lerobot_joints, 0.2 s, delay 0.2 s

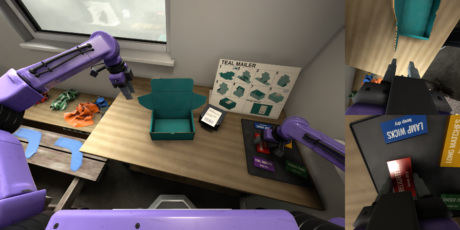R joints 107 96 55 112 -83 -78 58, 417 -477 22, 17 -5 -98, -27 -96 0, 57. L joints 109 42 80 84 -35 -110 -13, 560 195 239, -1 -12 -99, -100 0 2, 33. Torso joints 726. Base. Head 0 52. Camera 126 0 635, 61 0 -79, 0 -100 0
{"right_j1.pos": 107.1, "right_j2.pos": 96.5, "right_j3.pos": 55.0, "right_j4.pos": 112.3, "right_j5.pos": -83.0, "right_j6.pos": -77.6, "right_j7.pos": 57.5, "right_grip.pos": 61, "left_j1.pos": 108.9, "left_j2.pos": 42.3, "left_j3.pos": 80.2, "left_j4.pos": 84.1, "left_j5.pos": -35.0, "left_j6.pos": -109.9, "left_j7.pos": -12.9, "left_grip.pos": 35, "t1.pos": 726.3, "forward.pos": 0.0, "left.pos": 0.0, "turn_left.pos": 0.0, "pan.pos": -0.1, "tilt.pos": 52.0}

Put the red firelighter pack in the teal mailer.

{"right_j1.pos": 107.8, "right_j2.pos": 97.7, "right_j3.pos": 56.3, "right_j4.pos": 113.6, "right_j5.pos": -81.9, "right_j6.pos": -80.2, "right_j7.pos": 58.2, "right_grip.pos": 54, "left_j1.pos": 108.9, "left_j2.pos": 42.3, "left_j3.pos": 80.2, "left_j4.pos": 84.2, "left_j5.pos": -35.0, "left_j6.pos": -109.9, "left_j7.pos": -12.9, "left_grip.pos": 35, "t1.pos": 726.4, "forward.pos": 0.0, "left.pos": 0.0, "turn_left.pos": 0.0, "pan.pos": 0.0, "tilt.pos": 52.0}
